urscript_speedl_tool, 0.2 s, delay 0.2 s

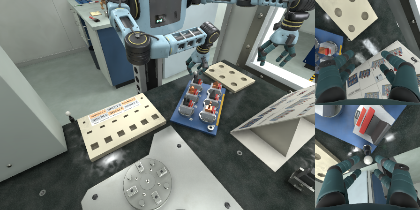R 192 462 711, -6 97 25, -99 -4 -10, 32, tips 18 -24 131, 19 24 131, -19 23 131, -19 -23 131. L 478 348 597, 0 100 0, 99 0 -11, 60, tips 19 38 131, 19 -38 131, -19 -38 131, -19 38 131. Base. Camera 548, -2 71 70, 100 2 0

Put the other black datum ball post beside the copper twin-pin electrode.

speedl(in_tool([-0.044, 0.006, -0.171, 0.00, 0.00, 0.00]), a=5) # right
rq_move(182) # right
set_thumb([0.000, 0.000, 0.000]) # right
set_index([0.000, 0.000, 0.000]) # right
set_middle([0.000, 0.000, 0.000]) # right
set_ring([0.000, 0.000, 0.000]) # right
speedl(in_tool([0.000, 0.000, 0.000, 0.00, 0.00, 0.00]), a=5) # left
rq_move(119) # left
set_thumb([0.000, 0.000, 0.000]) # left
set_index([0.000, 0.000, 0.000]) # left
set_middle([0.000, 0.000, 0.000]) # left
set_ring([0.000, 0.000, 0.000]) # left
set_base([0.000, 0.000, 0.00])
